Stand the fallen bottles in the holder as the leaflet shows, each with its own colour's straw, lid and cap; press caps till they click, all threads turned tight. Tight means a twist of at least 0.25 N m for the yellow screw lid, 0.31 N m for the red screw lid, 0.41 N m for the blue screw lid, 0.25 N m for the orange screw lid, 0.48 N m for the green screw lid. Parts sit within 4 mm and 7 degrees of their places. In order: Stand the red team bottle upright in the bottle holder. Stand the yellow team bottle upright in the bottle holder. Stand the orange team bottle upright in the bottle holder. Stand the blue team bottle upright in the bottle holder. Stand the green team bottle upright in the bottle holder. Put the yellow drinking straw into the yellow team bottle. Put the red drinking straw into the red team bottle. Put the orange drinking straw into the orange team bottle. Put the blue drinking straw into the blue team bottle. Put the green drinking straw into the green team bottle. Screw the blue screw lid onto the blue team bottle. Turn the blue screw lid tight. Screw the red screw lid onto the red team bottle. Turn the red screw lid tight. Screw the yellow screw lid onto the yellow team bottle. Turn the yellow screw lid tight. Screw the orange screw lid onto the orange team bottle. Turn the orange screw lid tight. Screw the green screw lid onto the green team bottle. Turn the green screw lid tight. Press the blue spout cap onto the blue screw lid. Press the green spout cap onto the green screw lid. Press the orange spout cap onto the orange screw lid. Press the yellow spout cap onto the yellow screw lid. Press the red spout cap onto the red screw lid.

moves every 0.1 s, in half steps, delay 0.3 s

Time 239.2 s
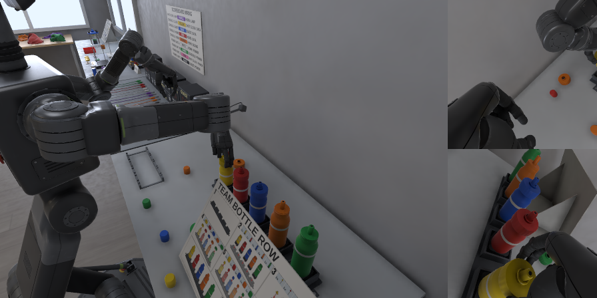C534 R503645447500600500521500402050t516514625i524579626m506579625r490542556l478542551e493573400 L446596494500600500405500468008t515470625i515437626m506457575r490460566l478461559e366597508

R500498497500448500500i500506500m500506500r500497503
R500498497500424500500t500497500i499503500m500504500r500499506l501498505
R500498497500404500500i499499500m500501500r500499505l501499504e523468464
R500498497501394499500t499501500m500498500
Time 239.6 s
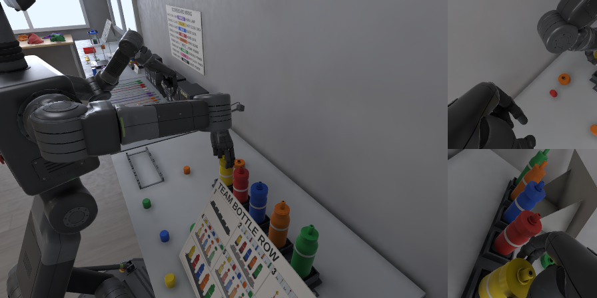C534 R503645447500600500532500405056t516511625i524582626m506582625r490542556l478541551e494571399 L446596494500600500405500468008t515470625i515437626m506457575r490460566l478461559e366597508

R499496499501392499500i500499500r500500502l500500502
R499496499500392500500r500500502
R499498499500392500500t500501500r500500502l500500502
R500498497500392500500r500500502e526470425
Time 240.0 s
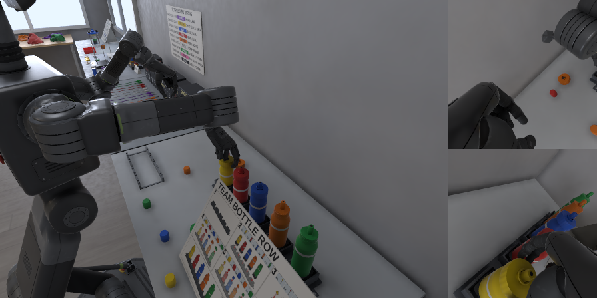C534 R503646447500600500580500440062t515508625i524584626m506586625r490540562l478540555e498565393 L446596494500600500405500468008t515470625i515437626m506457575r490460566l478461559e366597508

R500498497501394501500r500500502l500500502
R499498499501394501500
R499498499501392501500l501500501
R500498497500392500500e513498412
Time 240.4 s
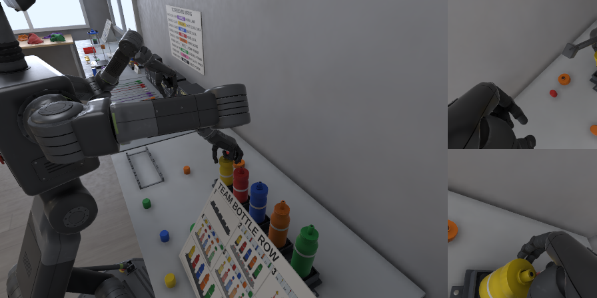C534 R503646447500600500599500510061t515509625i524584626m506584625r490540564l478540558e504560380 L446596494500600500405500468008t515470625i515437626m506457575r490460566l478461559e366597508

R500498497500394500500
R501498499501408501500
R501496501503420503500e494446509
R499498501501432501500
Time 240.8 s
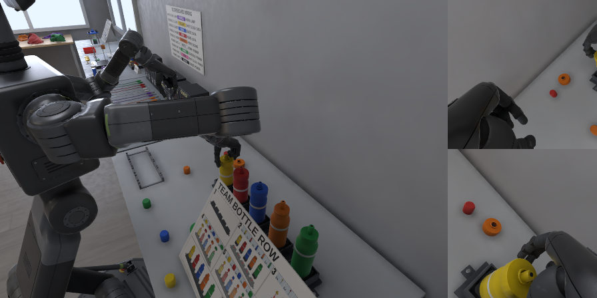C534 R503646447500600499566501575060t515509625i524584626m506584625r490540566l479540559e507557364 L446596493500600500405500468008t515470625i515437626m506457575r490460566l478461559e366597508

R500494503503454500500
R503494503
hold
hold
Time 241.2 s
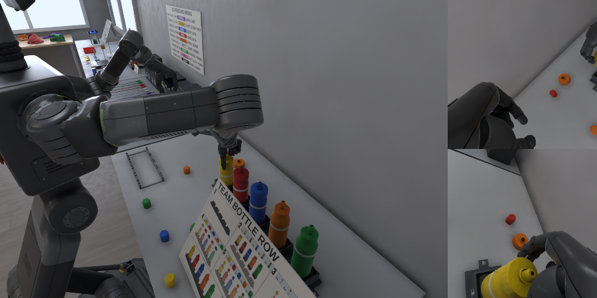C534 R503646447499600499515501599060t515509625i524584626m506584625r490540566l479540559e506548363 L447595493500600500405500468008t515470625i515437626m506457575r490460566l478461559e366597508

hold
R497498497500502500500t500504500i500496500m500496500
R497498500500504500500m500495500
R496498499500506500500t500504500i500495500m500495500
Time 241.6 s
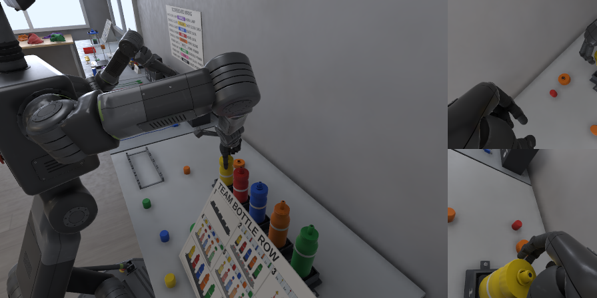C534 R503645447500600500506500600060t515509625i524584626m506584625r490540566l479540559e505543367 L446596494500600500405500468008t515470625i515437626m506457575r490460566l478461559e366597508

R497498500500510500500t500504500i500495500m500495500e509534470
R496500499500522500500t500499500i500495500m500499500e513558452
R497500497500538500500t500500499i500499500
R499500496499562499500t502515498i499494499m500493498r500500499l500500499
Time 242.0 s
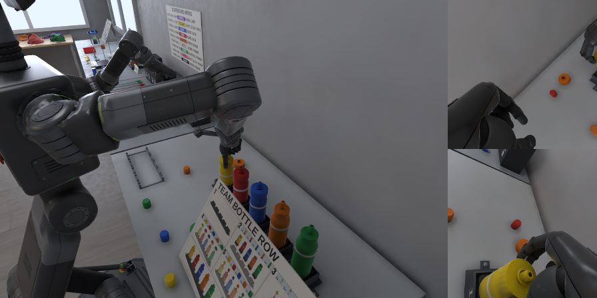C534 R503645447499600500508500600053t515512625i524580626m506580625r490540566l479540559e505545365 L446596494500600500405500468008t515470625i515437626m506457575r490460566l478461559e366597508

R501498499499586499500t503531494i499488498m500486496r500500497l500500497
R500498500501604499500t504539489i498482496m499481494
R500498500501610499500t504537490r500500497l501500498e495538557
R499498501501612499500t504538489i498479496m499478494r500500497l501501498
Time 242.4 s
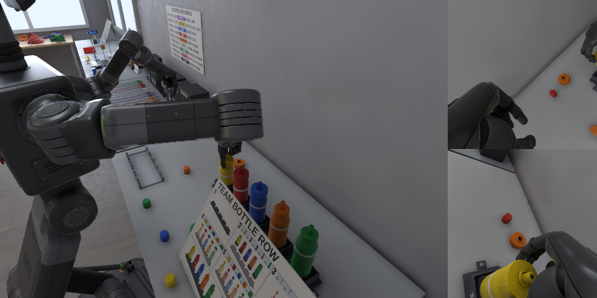C534 R503646447499600499532501595051t514513624i524578626m506579625r490540566l479540559e507557357 L446595493500600500405500468008t515470625i515437626m506457575r490460566l478461559e366597508

R499498501499614499500l501501498
R497498500499612499500m500479494r500500497l500500498e479530591
R497498500499614499500t504539488i497481495l500500498e472520598
R499498499499612499500r500501497l500500498
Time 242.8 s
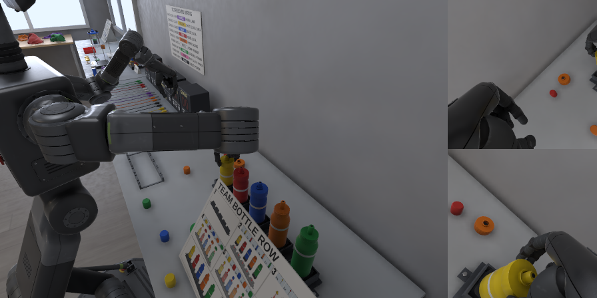C534 R503646447499600501587500549048t515515624i524577625m506578625r490540562l479540556e507566365 L446596493500600500405500468008t515470625i515437626m506457575r490460566l478461559e367597508

R499498499499614499500e466526581
R499498499497612500500l500501498
R499498499497612500500r500501499e464524566
R499500496497612500500e467498563
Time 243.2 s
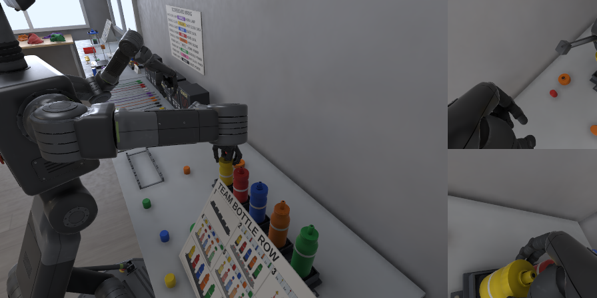C534 R503646447500600501597501475048t515515624i524576626m506578625r490540559l479540553e502571382 L446596494500600500405500468008t515470625i515437626m506457575r490460566l478461559e366597508

R499498496499610499500e470472563
R500498497500578497500r499501499e480472544
hold
R500496497500508500500
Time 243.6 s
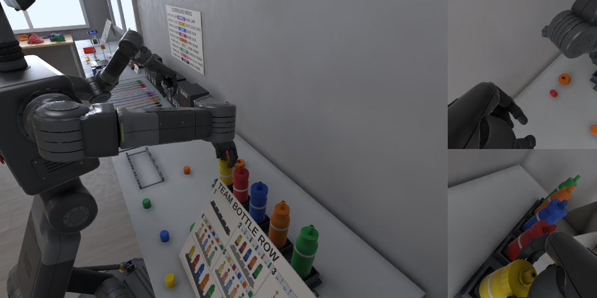C534 R503646447499600500552500415048t515515624i524576625m506578625r490541557l478541551e496575395 L446596494500600500405500468008t515470625i515437626m506457575r490460566l478461559e366597508

hold
hold
hold
Rt503534492i498483497m500483495r500501499
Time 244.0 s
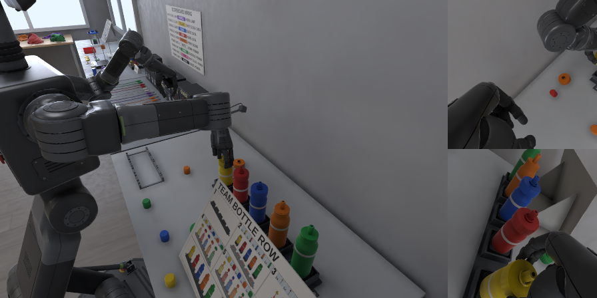C534 R503646447500600500520500402048t515515624i524576625m506578625r490542556l478541551e494571400 L446596494500600500405500468008t515470625i515437626m506457575r490460566l478461559e366597508

R500498497499498499500t501515498i499493499m500492498
R500498497499496499500t500499500i500501500m500501500r500499500
Ri500501500r500499500
R499498499500492500500t500499500i500502500m500502500
R499498499500484500500t500499500i500502500m500502500
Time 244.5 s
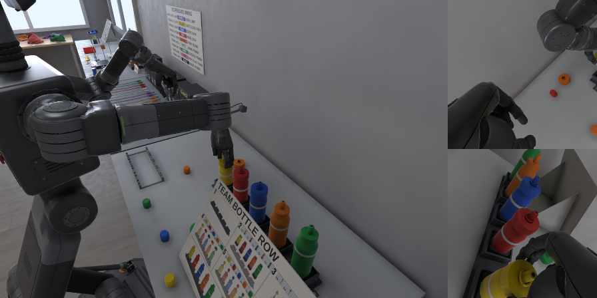C534 R503646447500600500521500402049t515514624i524577626m506578625r490543556l478541551e494571400 L446596494500600500405500468008t515470625i515437626m506457575r490460566l478461559e366597508

R499498499500468500500t500496500i500504500m500504500r500500501
R499498499500448500500t500495500i500506500m500506500r500499504l501498503
R500498497500420500500t500497500m500504500l500498505
R500498497500396500500t501500500i500502500m501501500r500499507l500499504e523464467
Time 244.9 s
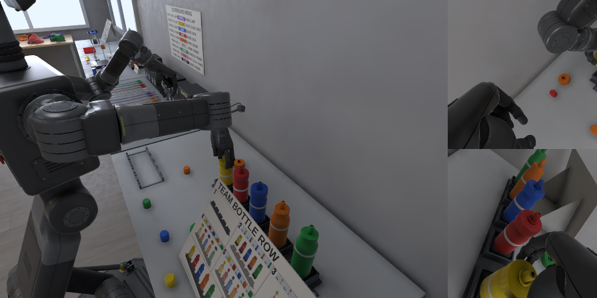C534 R503646447500600500528500404054t515511624i524579626m506581625r490542556l478541551e494571400 L446596494500600500405500468008t515470625i515437626m506457575r490460566l478461559e366597508

R499498496499386499500l500500502
R499496496499384499500t500501500r500500504l500500502e527456449
R499498499500384500500t500501500m500499500r500500502
R500496500501382501500r500500502l500500502e529460427
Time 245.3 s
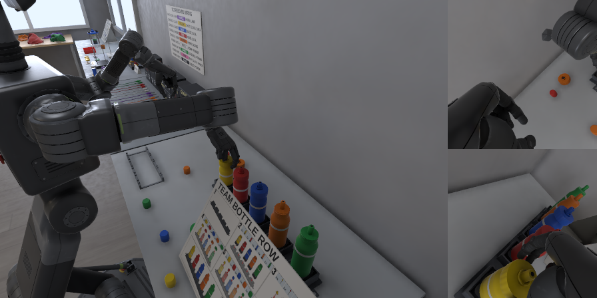C534 R503646447500600500576500435062t515508624i524584626m506585625r490540562l478540555e497567395 L446596494500600500405500468008t515470625i515437626m506457575r490460566l478461559e366597508

R499500499499384501500
R499498496500384500500l501500502e528486402
R497498497501382501500e525510391
R500498497501384501500
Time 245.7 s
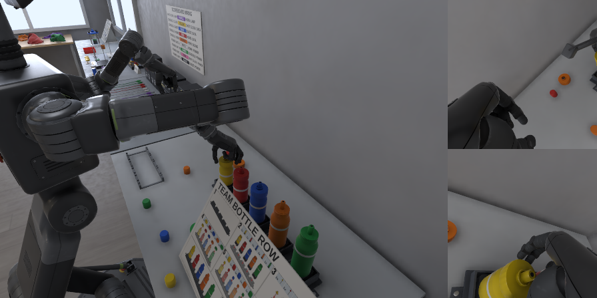C534 R503646447500600500600500509061t515509624i524584626m506584626r490540566l478539558e502559383 L446596494500600500405500468008t515470625i515437626m506457575r490460566l478461559e366596508

R501498499501384501500
R501498499501390501500
R503496500503428500500
R503494503503470500500
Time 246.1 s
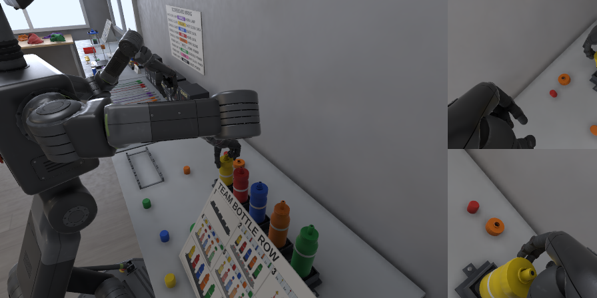C534 R503646447500600499562501578061t515509624i524584626m506584626r490540566l479539559e507558365 L447595493500600500405500468008t515470625i515437626m506457575r490460566l478461559e366596508

hold
hold
hold
R499498499500504500500t500505500i500496500m500495500
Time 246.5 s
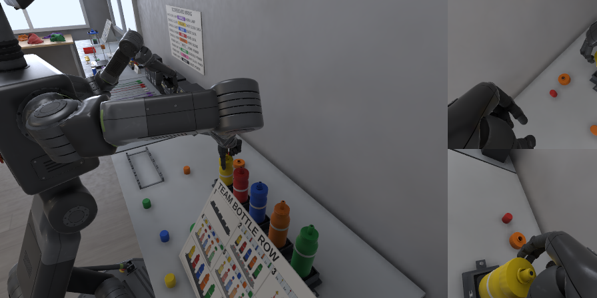C534 R503646447500600500524500597061t515509624i524584626m506584626r490540566l479539559e507551360 L447596494500600500405500468008t515470625i515437626m506457575r490460566l478461559e366596508

R499498499500506500500e501512493
R499498499500508500500t500505500i500495500m500495500e501518493
R499498499500510500500t500504500i500495500m500494500e503522486
R499498499500520500500t500499500i499500500m500499500e503524489
R499498499500536500500t501514498i499494499m500494498r500500498l500500499
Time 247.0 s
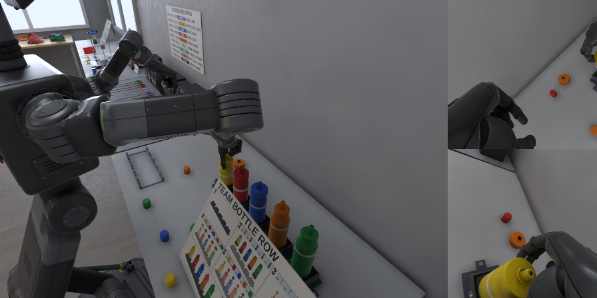C534 R503646447500600500526500596054t515512624i524581626m506581626r490540566l479539559e507552360 L447596493500600500405500468008t515470625i515437626m506457575r490460566l478461559e366596508

R497500500500566500500t502529494i498487498m499488496r500500497l500500497
R497498500500592500500t504539489i498481496m499482494r500500497e498538537
R497498500500606500500r500500497l501501498
R499498501499610499500t504539489i499479496m500480494r500500497l501501498e490524579
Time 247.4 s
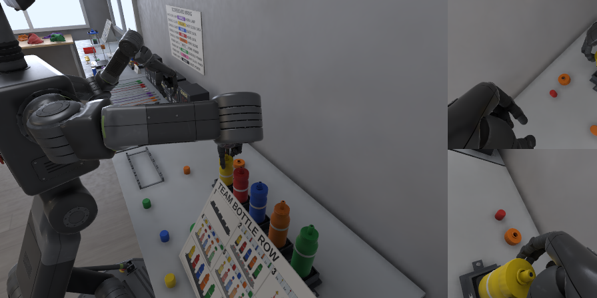C534 R503646447500600500539500592051t515513624i524579626m507579625r490540566l479539559e507557358 L447595493500600500405500468008t515470625i515437626m506457575r490460566l478461559e366597508

R499498501499610499500r500500497l501501498
R499498501500610497500t504539488r500500497l500500498
R497498500499610499500e473522588
R497498500499606499500i497481496r500501497l500500498
